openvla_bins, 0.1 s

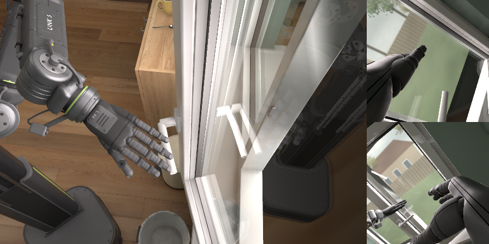R -457 261 327, 47 -72 52, 88 36 -30, 81, tips 13 -10 103, 18 89 104, 3 90 105, -11 90 102, -24 88 86. L -88 54 551, 41 44 80, -70 -40 59, 24, tips 47 -87 63, 22 -118 84, 3 -129 86, -15 -120 84, -33 -101 74. Camera 1995, -1 -49 -87

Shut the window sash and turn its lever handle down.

128 128 128 128 128 128 255 128 128 128 128 128 128 128 128 128 128 128 128 128 128 128 136 138 132 126 139 120 77 128 128 128 128 128 128 128 128 128 128 128 128 128 128 128
